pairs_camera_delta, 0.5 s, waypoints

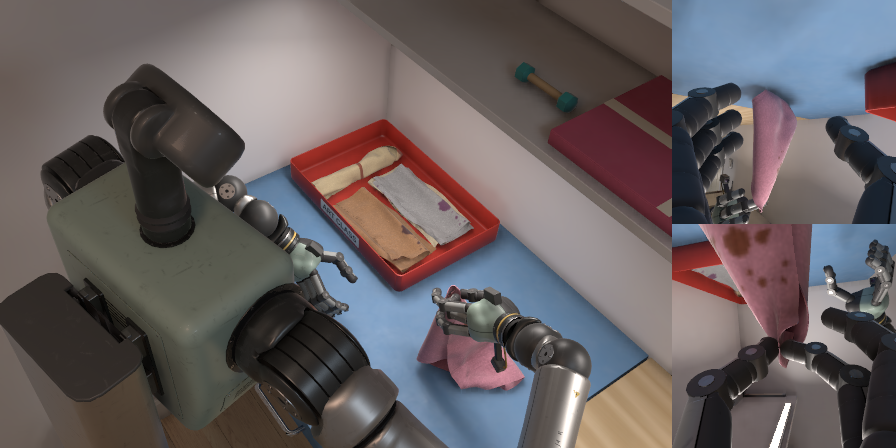R 225 134 1404, -39 -25 88, -90 31 -31, 0, tips 0 -13 146, 23 38 147, 0 5 142, -23 38 147. L 14 141 1589, 71 65 27, 36 -67 64, 70, tips 0 45 145, 23 -42 147, 0 -43 147, -23 -43 147. Base. Camera 1349, 1 -69 -73

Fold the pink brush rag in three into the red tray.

R: position x=-28 y=-12 z=+24 rotation rx=-0.6 ry=+0.3 rz=-0.3 thumb thumb_x=+0 thumb_y=+4 thumb_z=-1 index index_x=+0 index_y=+0 index_z=+0 middle middle_x=+0 middle_y=-7 middle_z=-4 ring ring_x=+0 ring_y=+0 ring_z=+0 | L: position x=-5 y=+8 z=+6 rotation rx=-0.1 ry=-0.3 rz=-0.9 grip=+1 thumb thumb_x=+0 thumb_y=+0 thumb_z=+1 index index_x=+0 index_y=+0 index_z=+0 middle middle_x=+0 middle_y=+0 middle_z=+0 ring ring_x=+0 ring_y=+1 ring_z=+0 | base forward=+0 left=+0 turn_left=+0.0
